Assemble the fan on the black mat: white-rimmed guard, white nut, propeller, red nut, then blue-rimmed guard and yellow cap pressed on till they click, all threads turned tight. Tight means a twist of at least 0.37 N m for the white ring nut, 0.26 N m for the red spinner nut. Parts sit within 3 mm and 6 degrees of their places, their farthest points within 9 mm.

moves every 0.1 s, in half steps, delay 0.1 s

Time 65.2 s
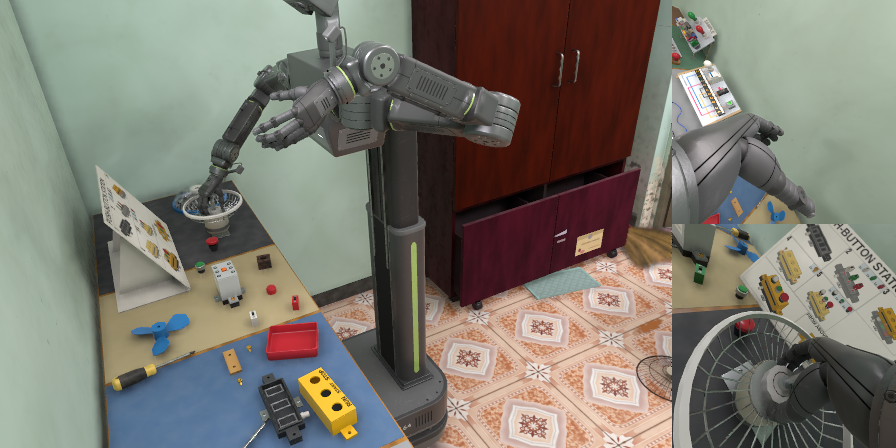C530 R379703648501600500428500431048t508510604i522570605m505571605r492536547l482535543e433618713 L464570470407522531522466591081t513510603i518411604m503411605r489410602l476412586e568593504

Rt504494500i499504500m500508500r500499504
Rt504497500i499504500m500506500r500498506
R500500500t503498500i499504500m500507500
R500494500t501499500i499504500m500507500r500500503l500500501
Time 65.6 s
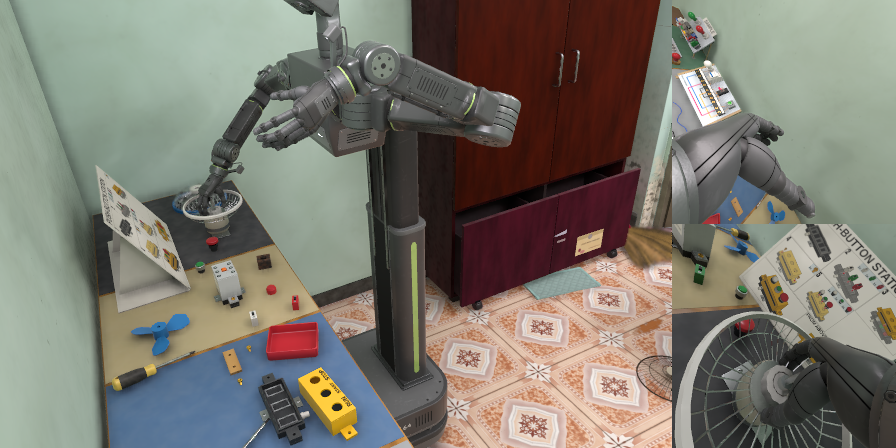C530 R379703648501600500427500431059t512504604i520574605m505577605r492535552l482534547e433618713 L464570470407521531522466591081t513510603i518411604m503411605r489410602l476412586e568593504

R500484500m500507500r500500502l500500501
R499472502i499500500l500500501
R499456502i500498500m500497500l500500501
R502440501m500493500r500499501l501499502
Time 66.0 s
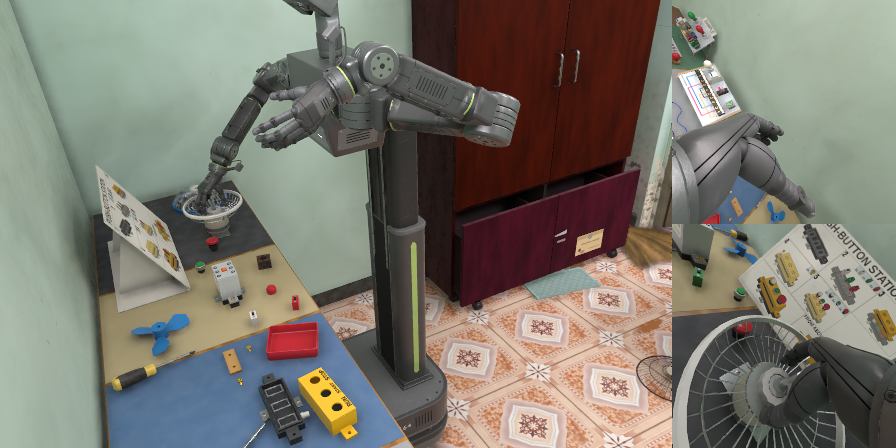C530 R379700648501600500427500431065t513503604i519577605m505584605r492534555l481534548e433616714 L464570470407522531522466591081t513510603i518411604m503411605r489410602l476412586e568593504

R502428501m500492500
R503420499t500501500
R501428498
R503444499
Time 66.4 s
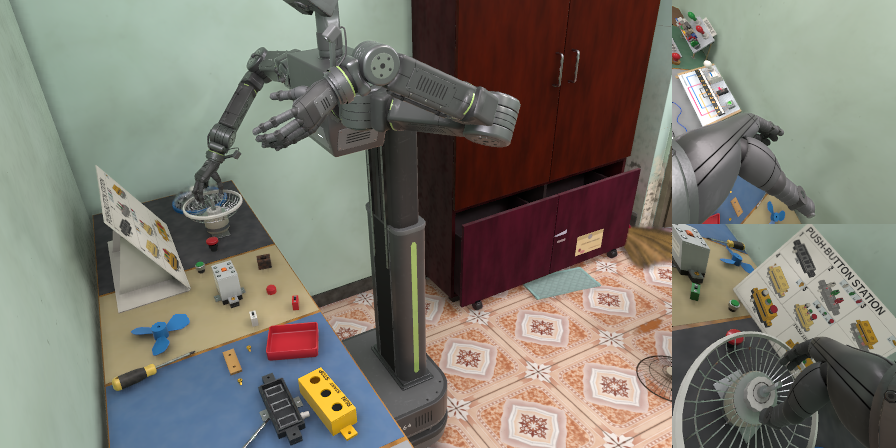C530 R379688648500600500427500431060t513503604i520576605m505576605r492534556l482533550e430603715 L464570470407522531522466591081t513510603i518411604m503411605r489410602l476412586e568593504

R503464499m500499500
R502480501
hold
hold
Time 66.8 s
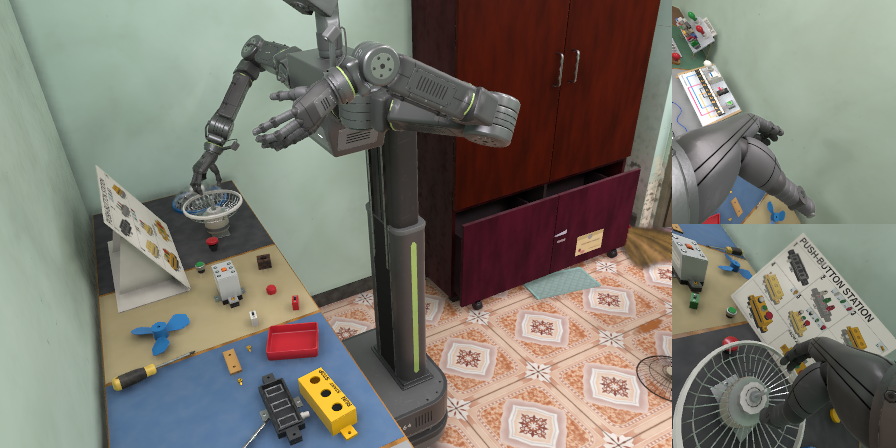C530 R379682648501600500427500431060t513503604i520576605m505576605r492534556l482533550e427593714 L464570470407522531522466591081t513510603i518411604m503411605r489410602l476412586e568593504

hold
hold
B500501503
B498502510
B495504522
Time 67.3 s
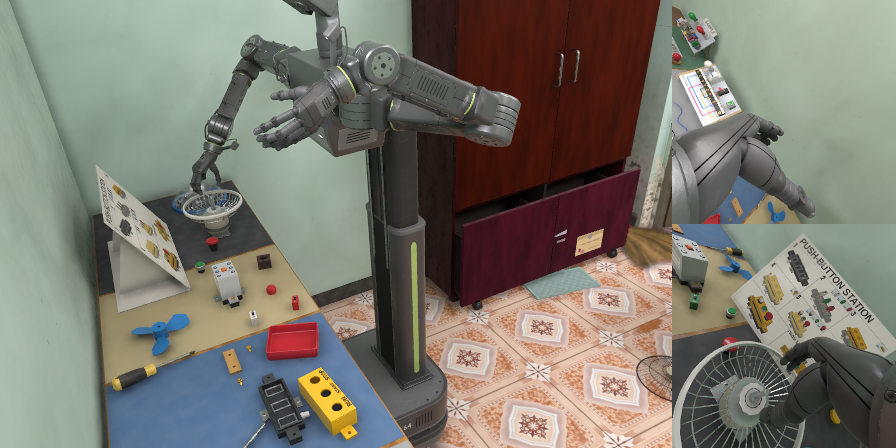C530 R378682647501600500428500431059t513504604i520576605m505575605r492534556l482533550e427592714 L465570470407522530522466591081t513510603i518411604m503411605r489410602l476412586e568593504

B493507533
B491509544
B489510553
B487512561
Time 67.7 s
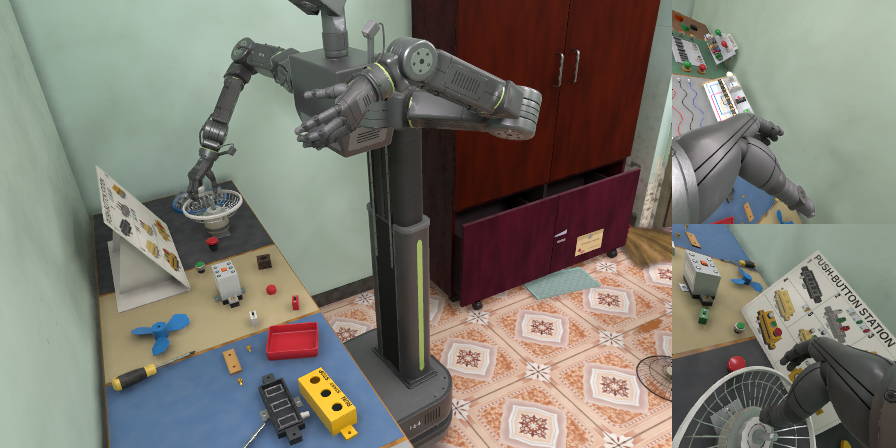C530 R379682632501600500436501423059t513504604i520576605m505575605r492534556l482533550e421592705 L484570465404522520511466593081t513510603i518411604m503411605r489410602l476412586e581593510

B486513567
B485514573
B484515576
B484515578
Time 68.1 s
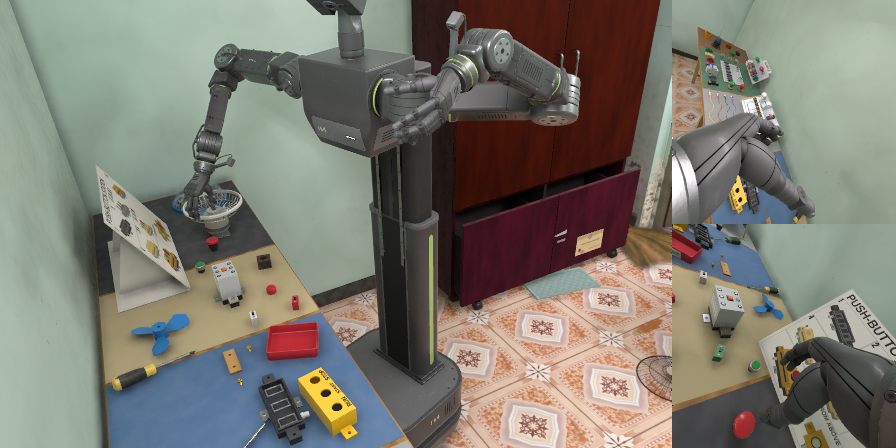C530 R384682603501600500453501412059t513504604i520576605m505575605r492534556l482533550e410592684 L522570462402522499492466594081t513510603i518411604m503411605r489410602l476412586e607593525

B484515577
B484514576
B485514572
B486513566
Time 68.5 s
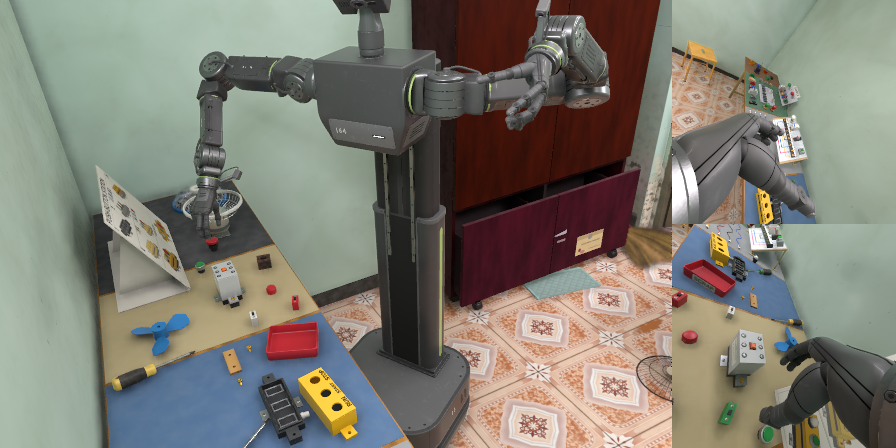C530 R397682573501600501475501403059t513504604i520576605m505575605r492534556l482533550e404592658 L564570468405522477470466589081t513510603i518411604m503411605r489410602l476412586e632593549

B487512559
B489510551
B492508542
B494506531
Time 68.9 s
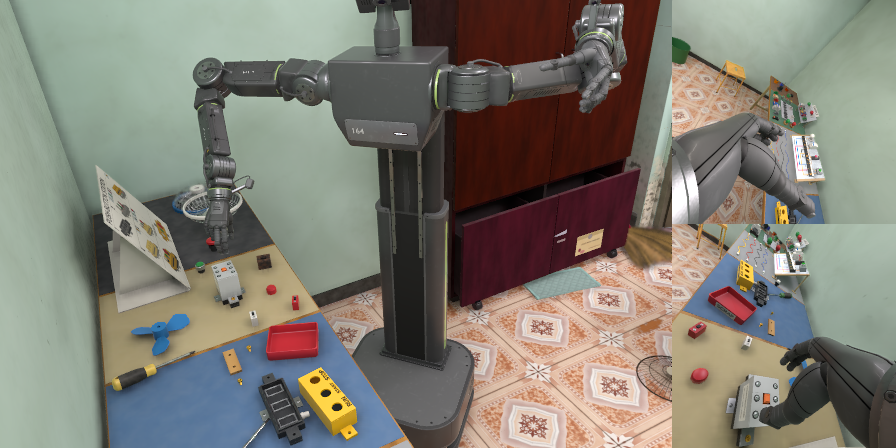C530 R411682554500600501492501400059t513504604i520576605m505575605r492534556l482533550e403592637 L594570479411521461455466583081t513510603i518411604m503411605r489410602l476412586e647593572

B496504520
B498501509
hold
hold
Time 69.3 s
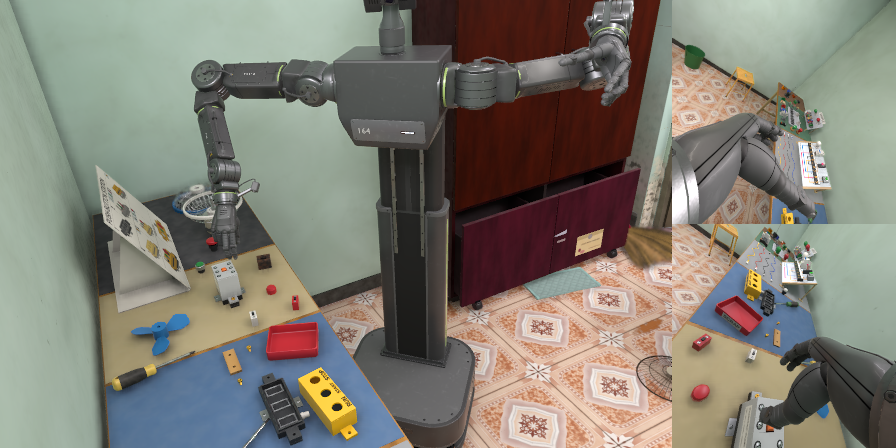C530 R416682549500600501497501400059t513504604i520576605m505575605r492534556l482533550e403592629 L602570483413521456451466580081t513510603i518411604m503411605r489410602l476412586e652593581

hold
hold
hold
R493502496500502500500t500504500i500498500m500498500
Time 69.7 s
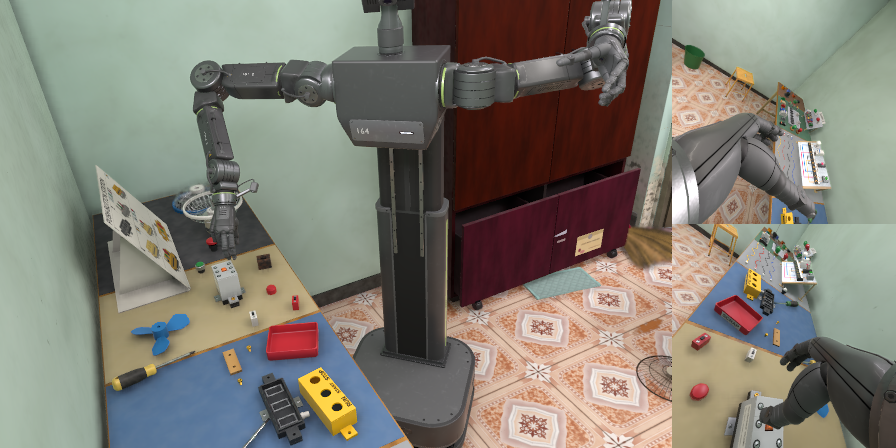C530 R415682549501600500497500400059t513504604i520576605m505575605r492534556l482533550e403592630 L601570483413522456451466580081t513510603i518411604m503411605r489410602l476412586e651593581

R481508488500506500500t500505500i500496500m500495500
R461516475500514500500i500496500
R442524465499522502500i500499500m500499500
R423532453499528502500t500509500i500497500m500497500r500500499
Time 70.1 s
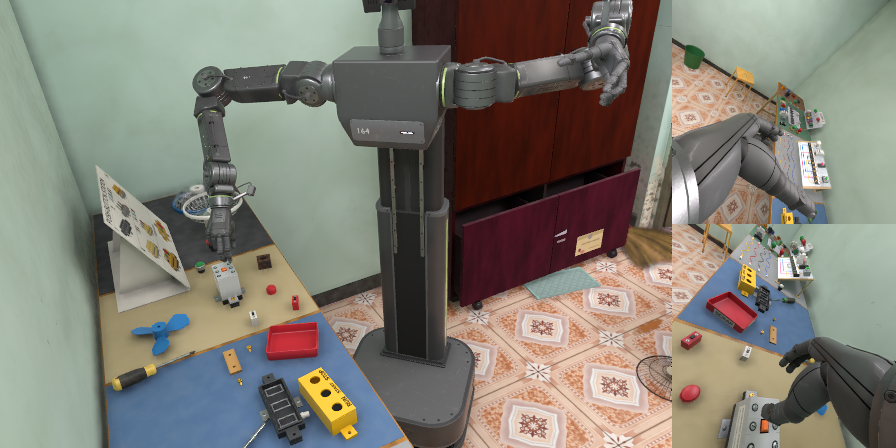C530 R412684546501600501492501400051t513508604i520572605m505571605r492534556l482533550e403597630 L602570483413522456451466580081t513510603i518411604m503411605r489410602l476412586e651593581

R412536444499532502500t500501500i500498500m500499500
R406540438500534500500
R404542435500536500500
R402544433499536502500
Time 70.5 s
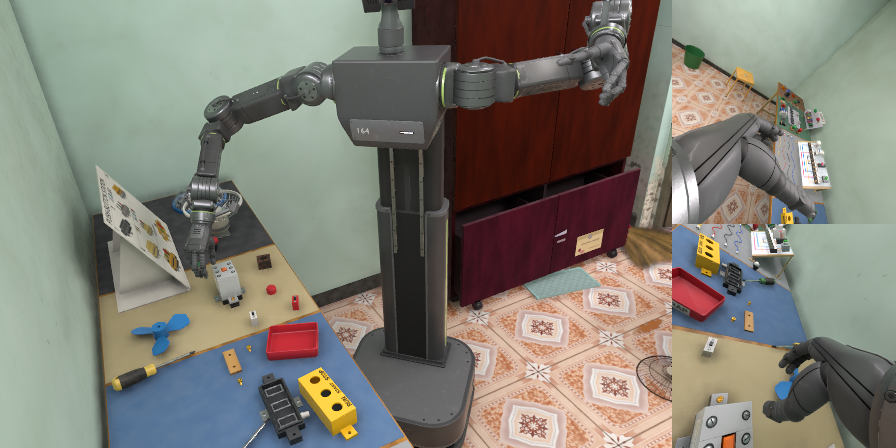C530 R397690537501600500474501403047t513510604i520570605m505570605r492533555l482533550e407618631 L601570483413522456451466580081t513510603i518411604m503411605r489410602l476412586e651593581

R402542433499536502500
R402542433501536503500t500499500
R403540436501536503500r500500501
R410538440501534503500
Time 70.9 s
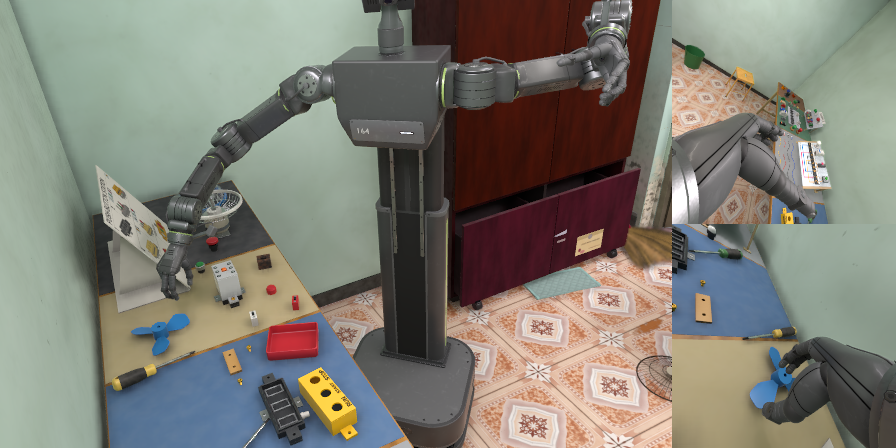C530 R380697526501600500455501411048t513509604i520570605m505570605r492533555l482533550e412634618 L601570483413522456451466580081t513510603i518411604m503411605r489410602l476412586e651593581

R420532447500530504500
R440524460500522504500
R458516473500516504500
R476506485
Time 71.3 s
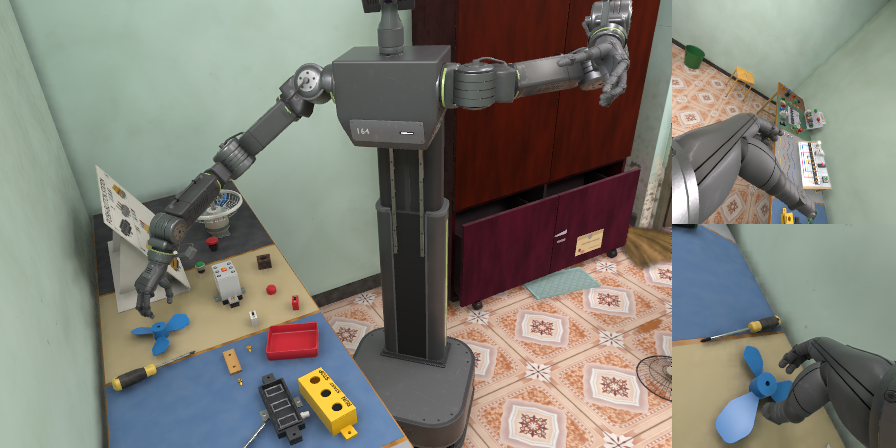C530 R368703518501600501442501419049t513509604i520570605m505570605r492533556l482533550e415640602 L601570483413522456451466580081t513510603i518411604m503411605r489410602l476412586e651593581

hold
hold
hold
hold
hold
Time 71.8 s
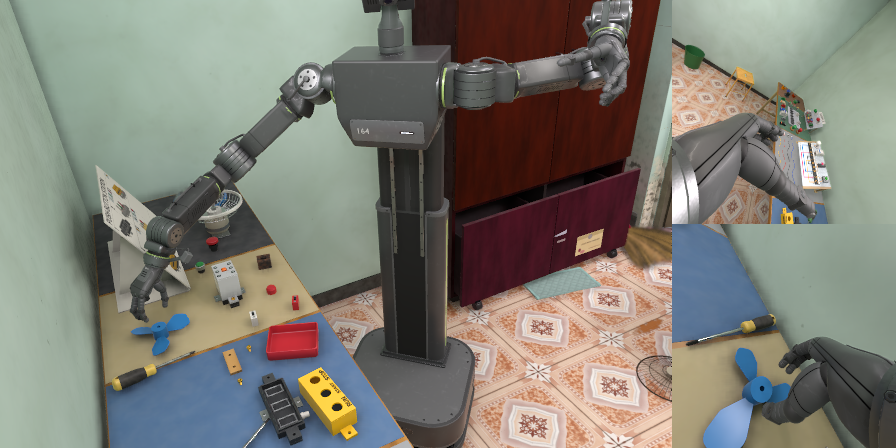C530 R366703516500600500440500420049t513509604i520570605m505570605r492533556l482533550e416641597 L602570483413522456451466580081t513510603i518411604m503411605r489410602l476412586e651593581

hold
hold
R500498504
hold
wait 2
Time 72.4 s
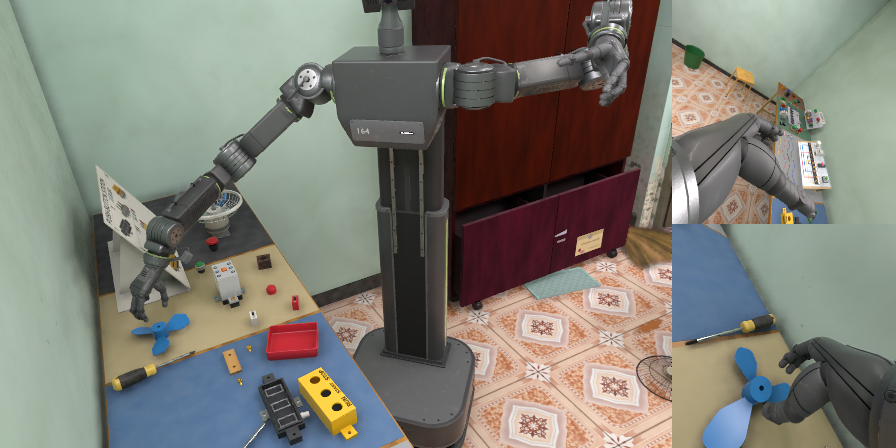C530 R366703516500600500440500420049t513509604i520570605m505570605r492533556l482533550e416641597 L601570483413522456451466580081t513510603i518411604m503411605r489410602l476412586e651593581

R501508498
R502520497
R502536494
R502548494
R502550494498500499500
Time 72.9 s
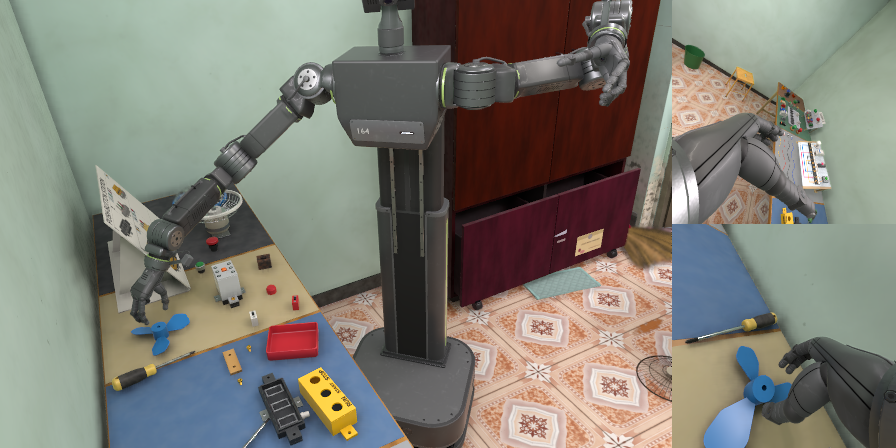C530 R366706516500600500439500420049t513509604i520570605m505570605r492533556l482533550e417641596 L602570483413522456451466580081t513510603i518411604m503411605r489410602l476412586e651593581

R502544497
R500534500
R501524503
R501514503
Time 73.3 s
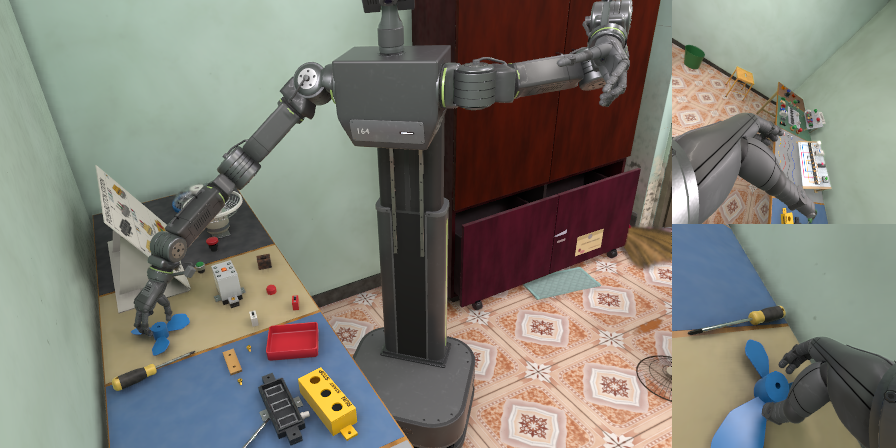C530 R366714515500600500440500420049t513509604i520570605m505570605r492533556l482533550e420643590 L601570483413522456451466580081t513510603i518411604m503411605r489410602l476412586e651593581

hold
hold
Rt500503500i500497500m500498500
Rt500505500i500495500m500495500
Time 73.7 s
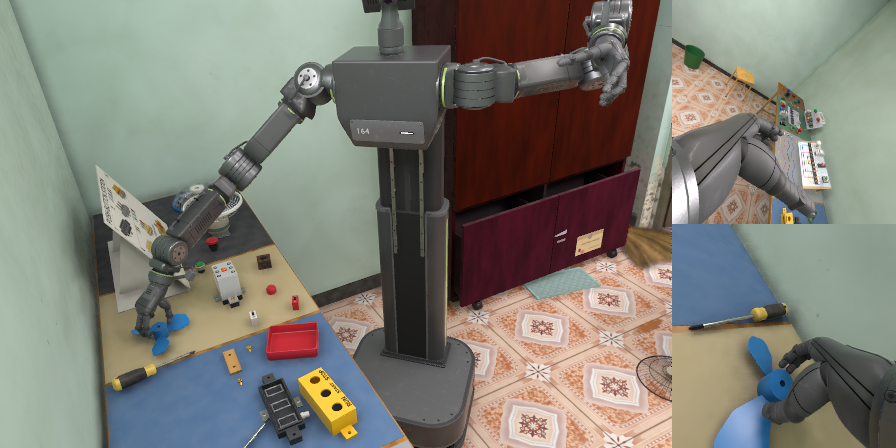C530 R366716515500600500440500420049t513509604i520570605m505570605r492533556l482533550e421644589 L602570483413522456451466580081t513510603i518411604m503411605r489410602l476412586e651593581

Rt500505500
Rt500505500i500495500m500495500
Rt500504500i500495500m500495500
Rt500504500i500495500m500495500
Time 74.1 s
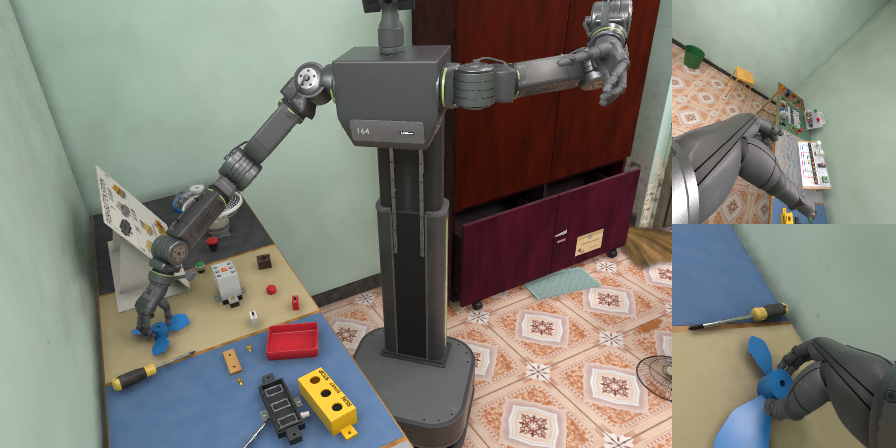C530 R366716515500600500440500420038t513514604i520564605m505564605r492533556l482533550e421644589 L602570483413522456451466580081t513510603i518411604m503411605r489410602l476412586e651593581

Rt500503500i500495500m500496500
Rt499500500i500499500m500501500
Rt500508499i500496499m500497499r500500499
Rt501517496i499492498m500493498r500500497l500500498
Rt502523494i499489497m500490497
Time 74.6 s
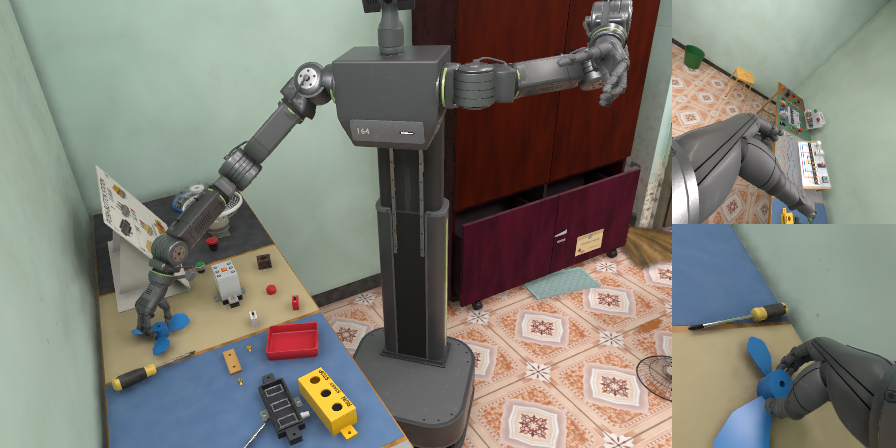C530 R366716515500600500440500420034t512515604i520561606m505562605r492533556l482533550e421644589 L602570483413522456451466580081t513510603i518411604m503411605r489410602l476412586e651593581

Rl501500498
Rt502522494i499488497m500489497r500500498l501501498
Rr500500498
Rr500500498l500500498
Rr500500498l500500498
hold
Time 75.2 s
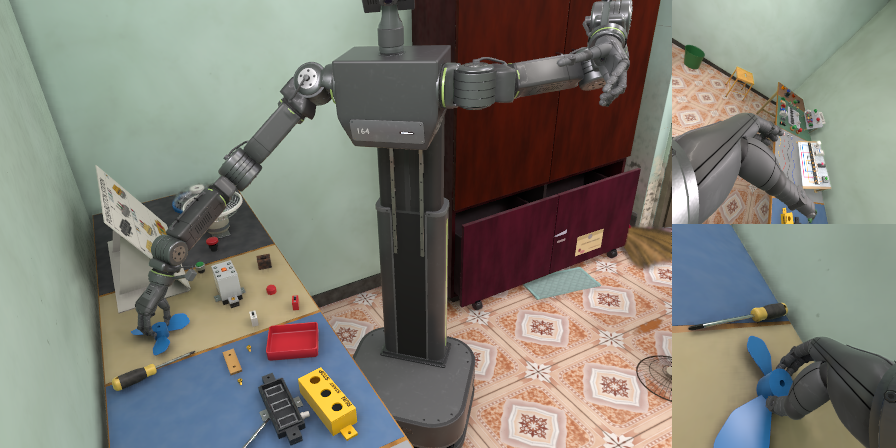C530 R366716515500600500440500420031t513517604i520561605m506561605r492533551l483533546e421644589 L602570483413522456451466580081t513510603i518411604m503411605r489410602l476412586e651593581

R499494502t503522494r500500498l500500498
R499488502
R504474505
R510458511500502500500r500501499l500501499
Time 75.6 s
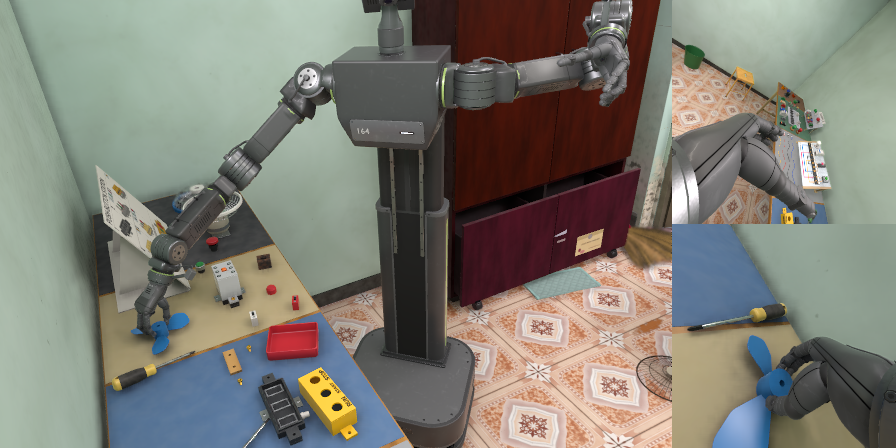C530 R366715515500600500439500420031t513517604i520561605m506560605r492533549l482533544e421643589 L601570483413522456451466580081t513510603i518411604m503411605r489410602l476412586e651593581

R520440520500504500500
R532424532500508500500
R545414545500510500500r499501499l500501500
R556408554500512500500
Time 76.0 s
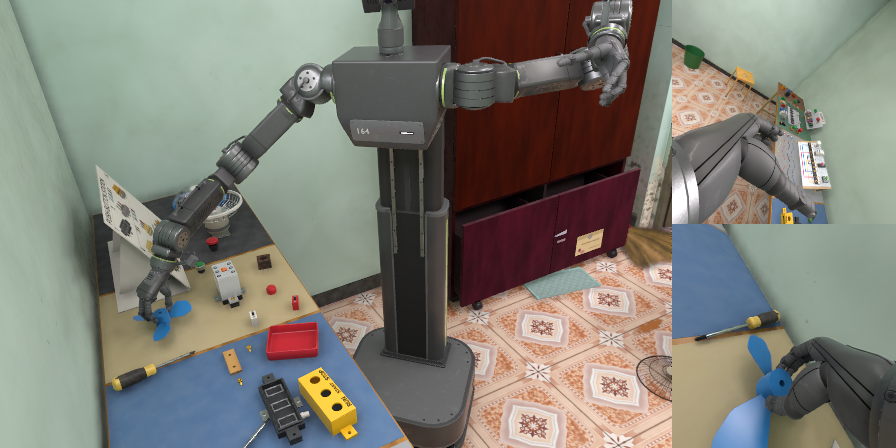C530 R369705518500600500437500422031t513517604i520561605m506560605r492534548l482534543e417643599 L601570483413522456451466580081t513510603i518411604m503411605r489410602l476412586e651593581

R565412562500512500500e472458603
R570420568501512498500
R578432575501514498500
R583442579501514498500
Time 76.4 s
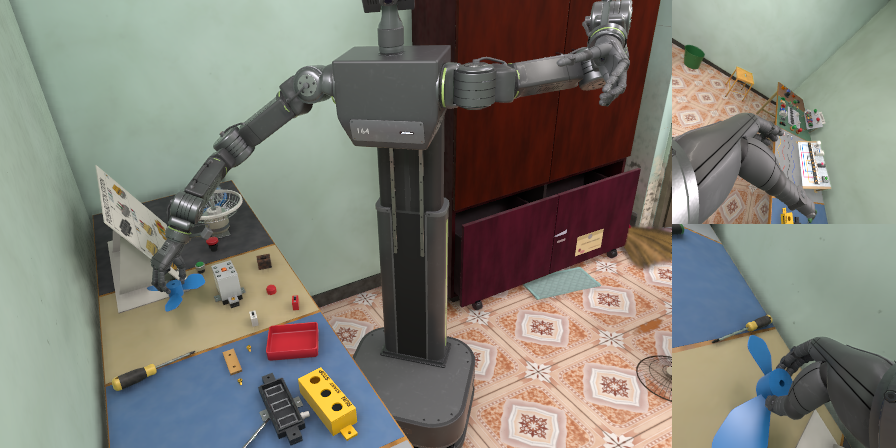C530 R380691528499600500432499427031t513517604i520561605m506560605r491535548l482535543e413637616 L601570483413522456451466580081t513510603i518411604m503411605r489410602l476412586e651593581

R587450583501514498500
R589456587501514498500
R587460583501512498500
R578464575501512498500
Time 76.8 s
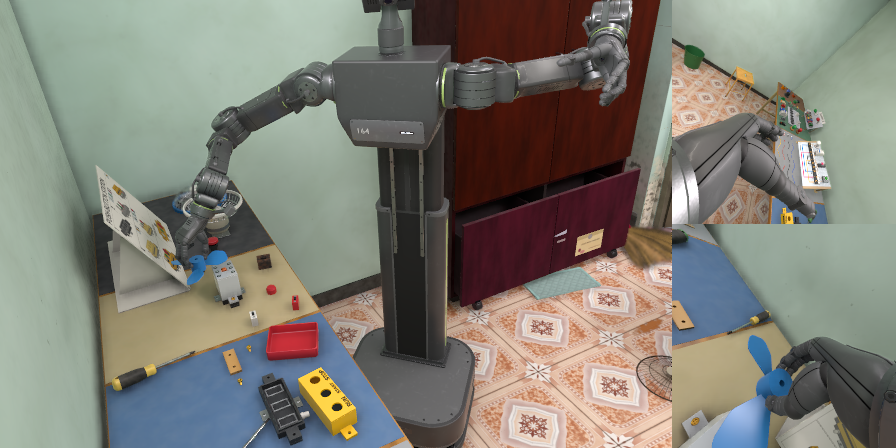C530 R394683542499600500426499433031t513517604i520561605m506560605r491535548l482535543e411627631 L601570483413522456451466580081t513510603i518411604m503411605r489410602l476412586e651593581

R564470560501510498500
R546480543
R528488527501504498500
R514494516
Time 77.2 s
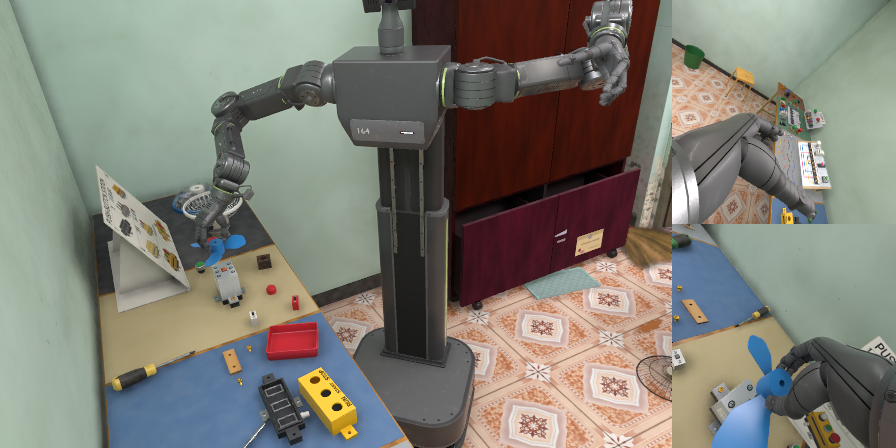C530 R404678551499600500422499437031t513517604i520561605m506560605r491535548l482535543e411618640 L602570483413522456451466580081t513510603i518411604m503411605r489410602l476412586e651593581

hold
hold
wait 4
R500502500
hold
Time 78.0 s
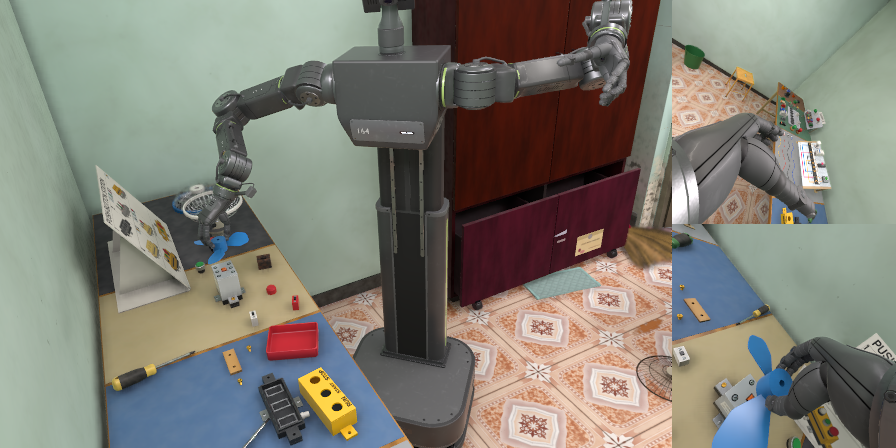C530 R405678553500600500422500438031t513517604i520561605m506560605r491535548l482535543e411618641 L602570483413522456451466580081t513510603i518411604m503411605r489410602l476412586e651593581

hold
hold
B500500499
B499497492
B497492480
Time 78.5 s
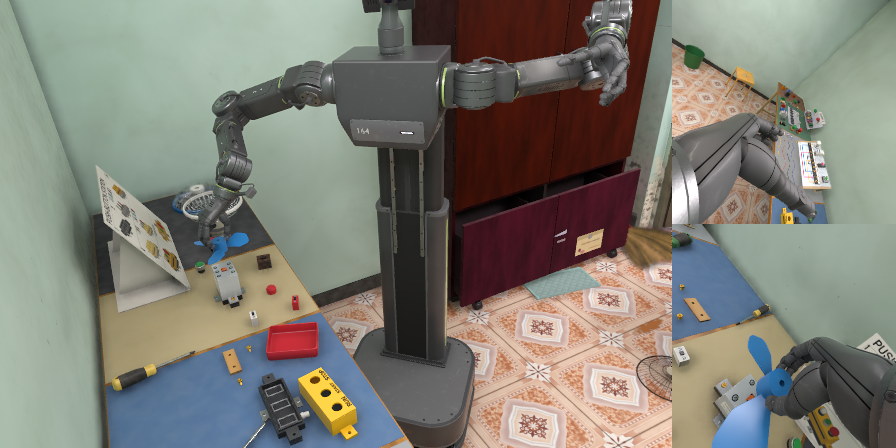C530 R405678553500600500422500438031t513517604i520561605m506560605r491535548l482535543e411618641 L601570483413522456451466580081t513510603i518411604m503411605r489410602l476412586e651593581

B495487465
B494482452
B492478442
B491475435
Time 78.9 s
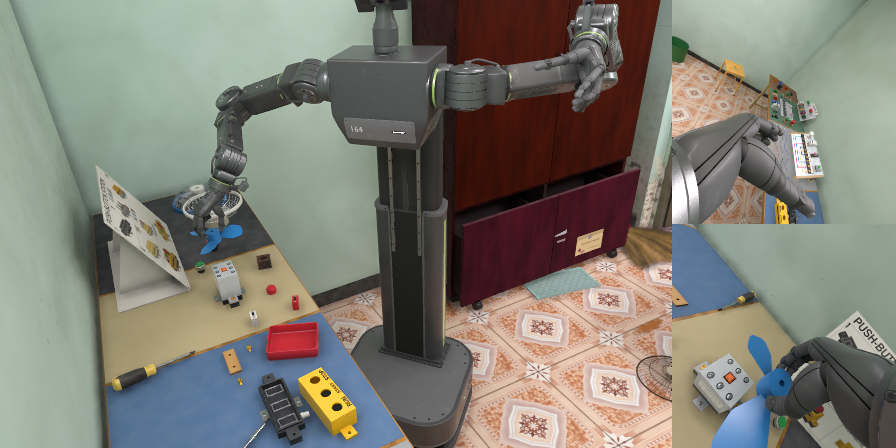C530 R397678569500600500416500446031t513517604i520561605m506560605r491535548l482535543e411618656 L586570480409521465459466585081t513510603i518411604m503411605r489410602l476412586e644593573

B490474429
B489474427
B489474429
B491475434
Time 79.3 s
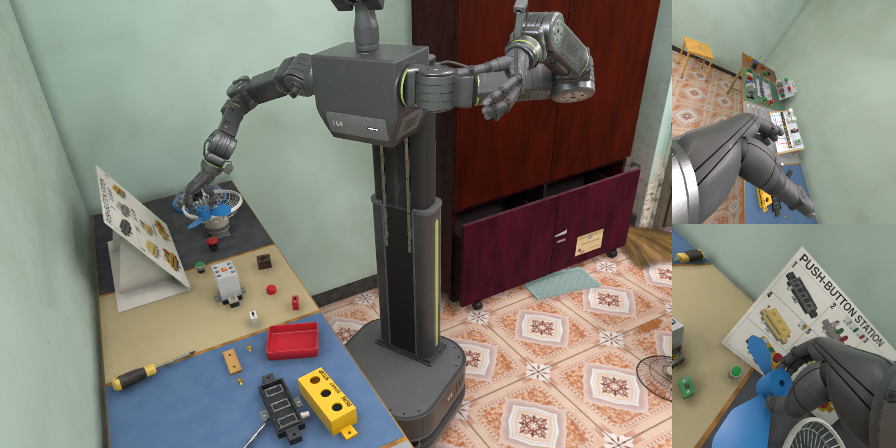C530 R383678607500600500407500464031t513517604i520561605m506560605r491535548l482535543e416618689 L549570481404522485478466591081t513510603i518411604m503411605r489410602l476412586e627593559

B492478441
B493482451
B495487463
B497492477
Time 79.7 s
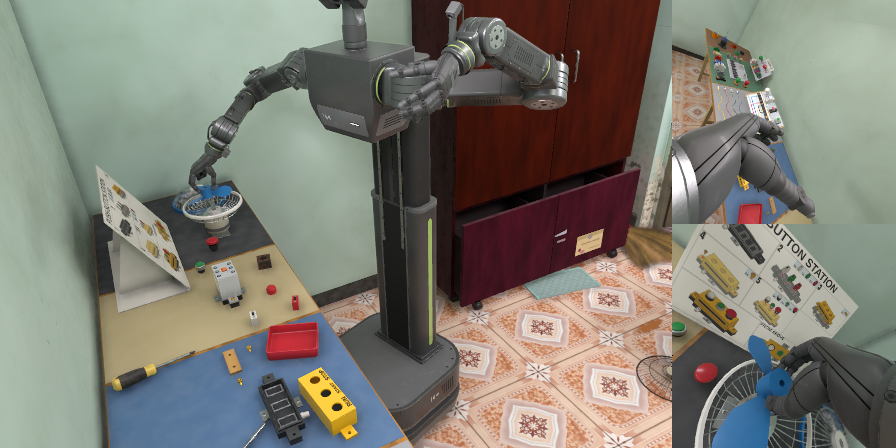C530 R378678641500600500402500482030t513517604i520561605m506560605r491535548l482535543e426618716 L519569488402522502495466594081t513510603i518411604m503411605r489410602l476412586e609593550

R505496496
hold
hold
hold
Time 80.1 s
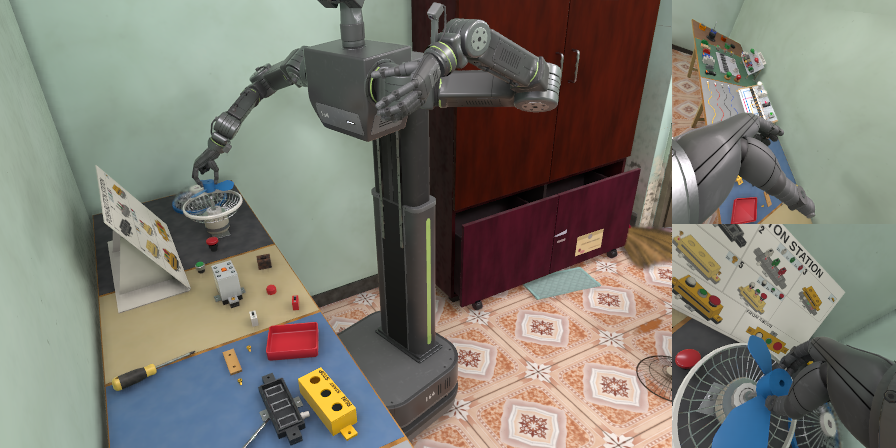C530 R379678649500600500401500486030t513517604i520561605m506560605r491535548l482535543e429618722 L513569489403522506498466594081t513510603i518411604m503411605r489410602l476412586e605593548

hold
hold
hold
hold
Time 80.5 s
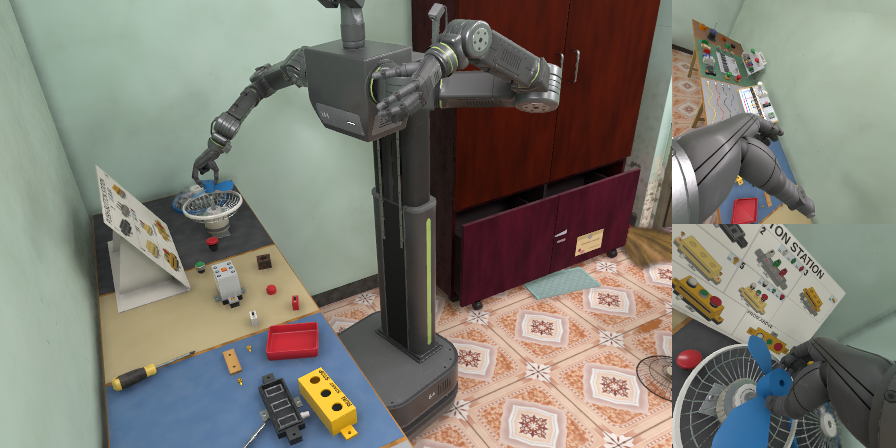C530 R379678648500600500401500486030t513517604i520561605m506560605r491535548l482535543e429618721 L513570489403522506498466594081t513510603i518411604m503411605r489410602l476412586e605593548

hold
R500504500
R499510502
R499518502
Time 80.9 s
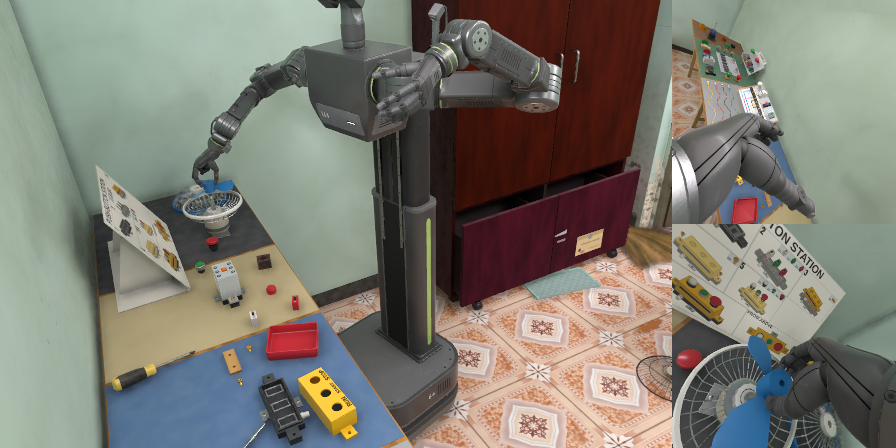C530 R379678648500600500401500486030t513517604i520561605m506560605r491535548l482535543e429618721 L513570489403522506498466594081t513510603i518411604m503411605r489410602l476412586e605593548

R499524502
R498524499
R500526500
R500534500
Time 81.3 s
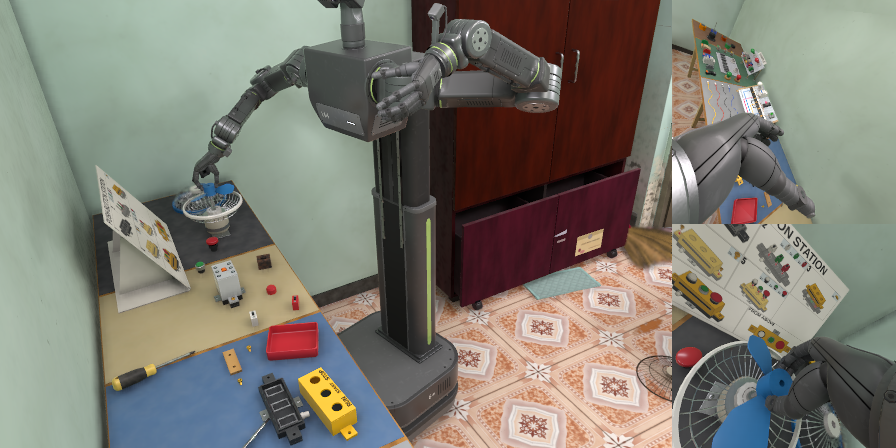C530 R378681648500600500401500486030t513517604i520561605m506560605r491535548l482535543e429620721 L513570489403522506498466594081t513510603i518411604m503411605r489410602l476412586e605593548

R500542500
R502548501
R502548501
R502538501
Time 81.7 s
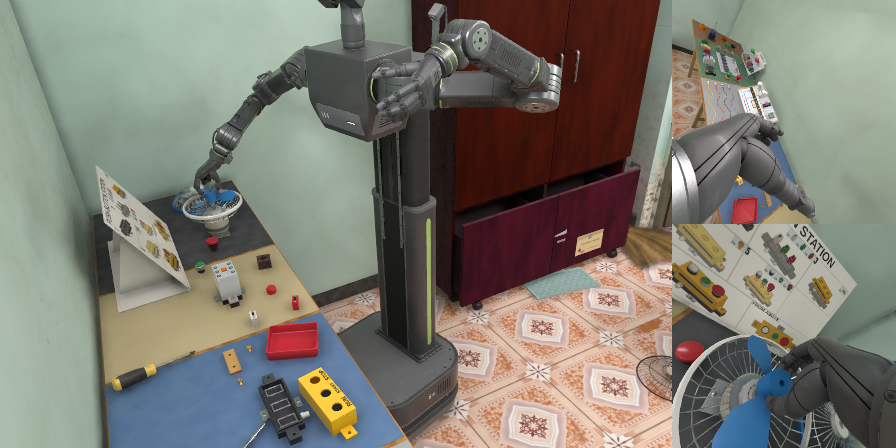C530 R378688648500600500401500486030t513517604i520561605m506560605r491535548l482535543e430625720 L513570489403522506498466594081t513510603i518411604m503411605r489410602l476412586e605593548

R502526501
hold
hold
hold
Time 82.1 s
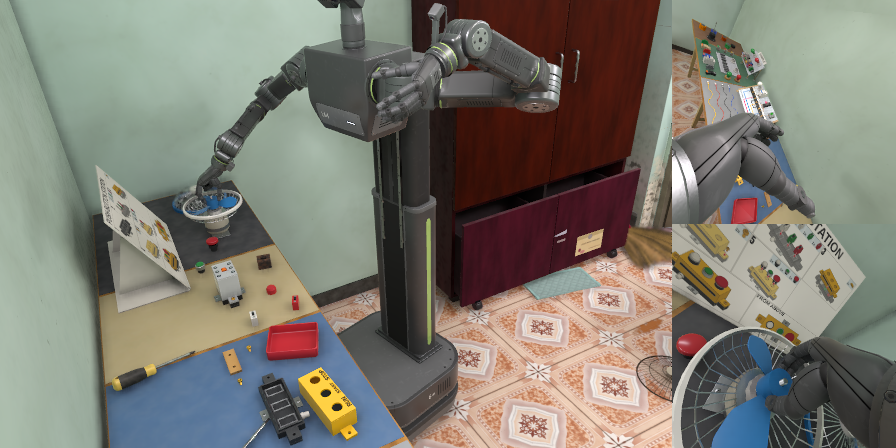C530 R378693648500600500401500486030t514517604i520561605m506560605r491535548l482535543e432629719 L513570489403522506498466594081t513510603i518411604m503411605r489410602l476412586e605593548

hold
Rt501512498i499494499m500495499
Rt500499500i500499500m500499500
Ri500501500m500501500
Rt500499500i500502500m500502500
Rt500499500i500502500m500502500
Rt500498500i500503500m500503500
R500500500t500495500i500505500m500505500r500500502l500500501
Rt499496500i500504500r500499505l501498503
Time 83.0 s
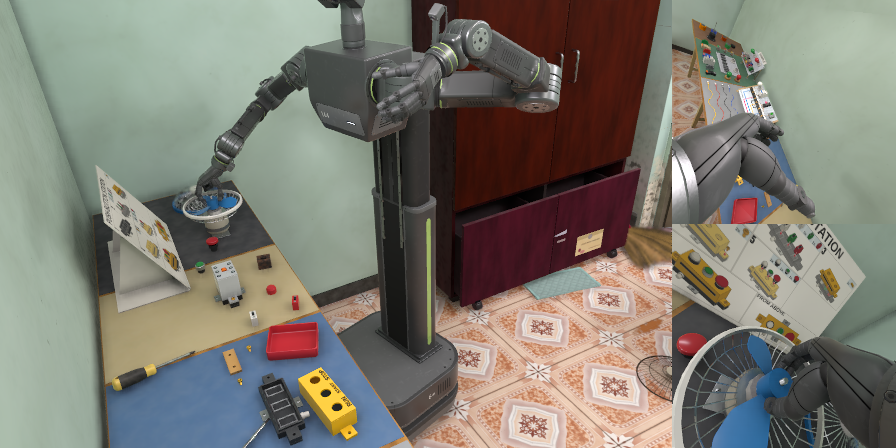C530 R378693649500600500401500486037t514514604i521564605m506564605r491535548l482535543e432629719 L513570489403522506498466594081t513510603i518411604m503411605r489410602l476412586e605593548

Rl500498504
Rl500499502
Rr500500502l500500501
Ri499500500r500500502l500500501
hold
Rr500500502l500500501
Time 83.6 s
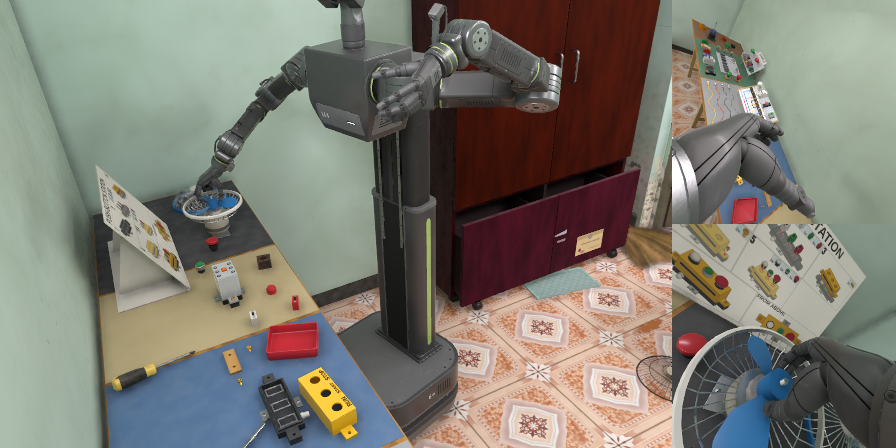C530 R378693648500600500401500486044t513511604i520567605m506568605r491534554l482533547e432629718 L513570489403522506498466594081t513510603i518411604m503411605r489410602l476412586e605593548

Rl501500501
Rl501500501
Rt500498500i500502500m500502500l500500501
R500494500l500500502
R500486500
R503472499e487474506
R505456496500498500500t500503500i500497500m500497500
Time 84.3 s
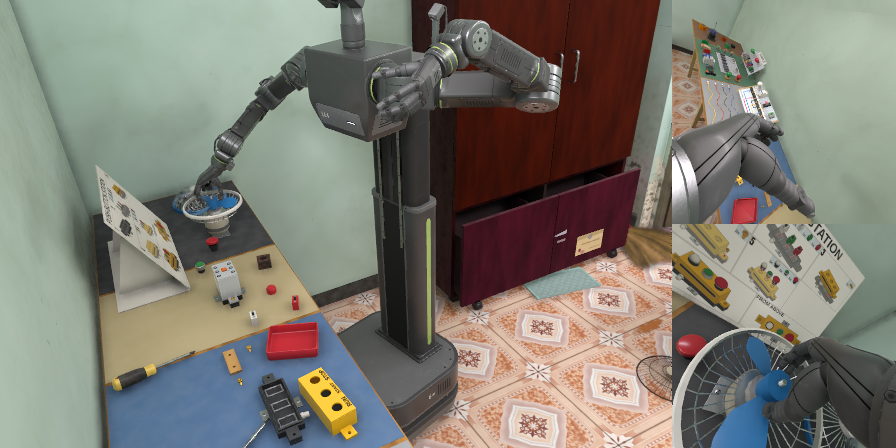C530 R378692648500600500401500486048t513509604i520569605m506569605r491534555l482533550e432628719 L513570489403522506498466594081t513510603i518411604m503411605r489410602l476412586e605593548

R511446483500492500500t500504500i500498500m499498500
R521446466500484500500t501512499i500495500m499495499r500500499l500500498
R534458443500474500500t500502500i500499500m500499500r501500500l501500500
R545476425500464500500t500509499i500495499m500495499r500500499l500500499
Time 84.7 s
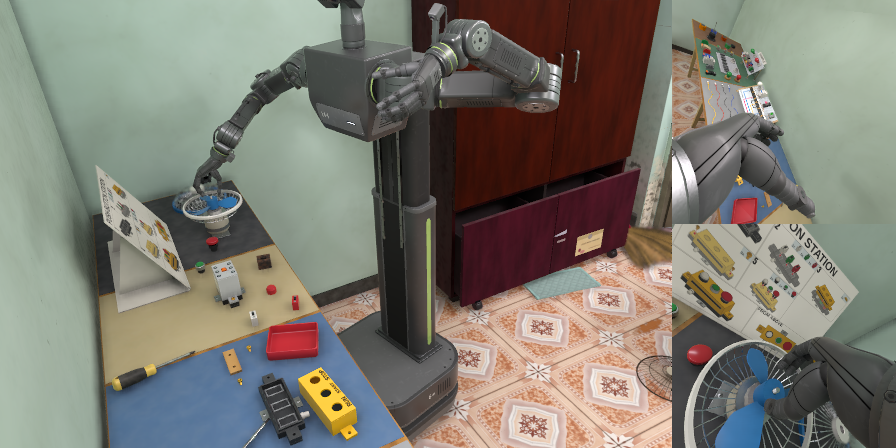C530 R380684645500600500402500480037t513516604i520566605m505566605r492534555l482533549e429623719 L513570489403522506498466594081t513510603i518411604m503411605r489410602l476412586e605593548

R555494409500458500500t499497500i501500500m500500501r500500501l500500501
R559506403498454499500
R563512398498452499500i500502501
R561516397498452499500
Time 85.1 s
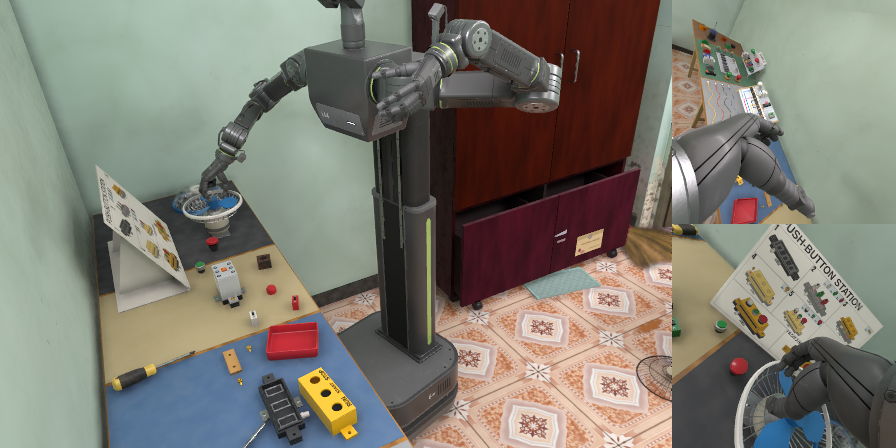C530 R389683630500600500409500458037t512515604i520565605m505565606r492534556l482533550e427629715 L513570489403522506498466594081t513510603i518411604m503411605r489410602l476412586e605593548

R561518397498452499500
R561518397498452499500
R564518396498452499500
R564518396498452499500
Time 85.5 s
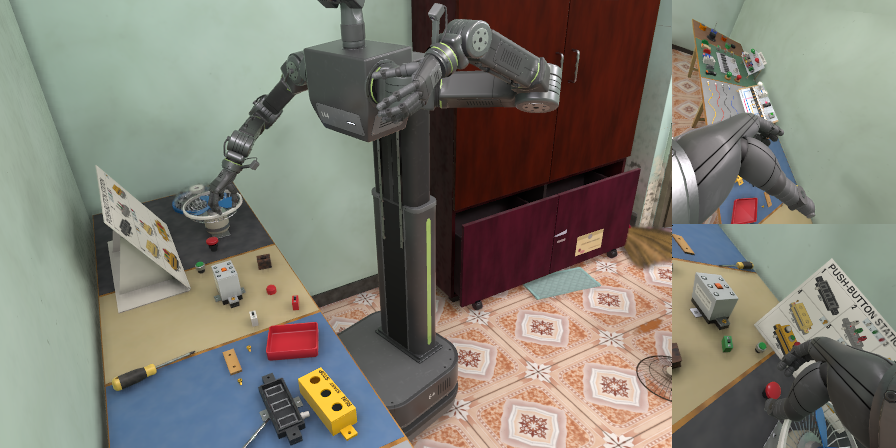C530 R399686613500600501424500435039t512514604i520566606m505565606r492534556l482533550e426641705 L513570489403522506498466594081t513510603i518411604m503411605r489410602l476412586e605593548

R563518398498452499500
R563520398500452500500
R563518398497452501500
R563518398498452499500
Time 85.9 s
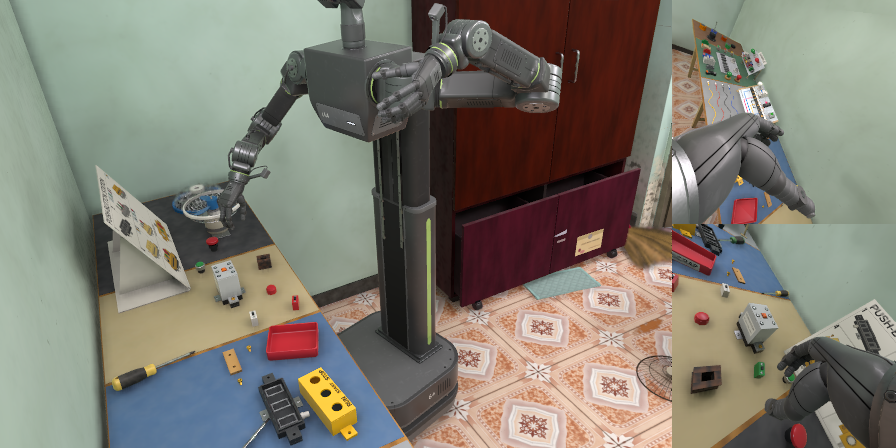C530 R410689595500600501445501416039t512514604i520566606m505565606r492534556l482533550e425650692 L513570489403522506498466594081t513510603i518411604m503411605r489410602l476412586e605593548

R562520399498452499500
R562522399498452499500
R560526401498452499500
R559532403498454499500
